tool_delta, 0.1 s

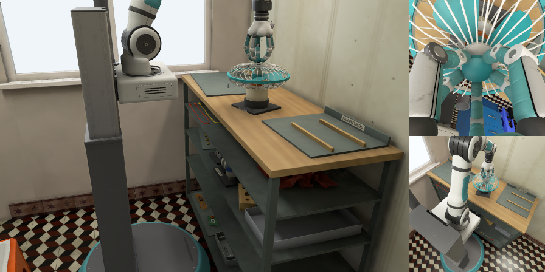R 226 243 1388, 0 100 0, -2 0 -100, 38, tips 0 -27 146, 25 -8 146, 16 22 146, -16 22 146, -25 -9 146. Base. Camera 1359, 0 40 92, 100 0 0

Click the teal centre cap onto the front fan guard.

R500501502500500500486t500511494i483506492m490486492r509484491l517507491 B500500500
